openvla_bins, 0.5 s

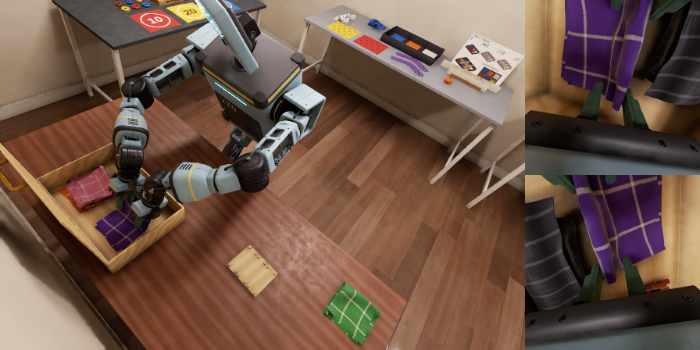R -515 109 1051, -35 80 48, -52 26 -81, 32. L -433 174 1018, -47 70 53, 52 -27 81, 30. Base. Camera 1005, 19 -62 -76

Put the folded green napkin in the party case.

130 126 128 128 127 127 73 130 125 129 128 128 128 69 128 128 128
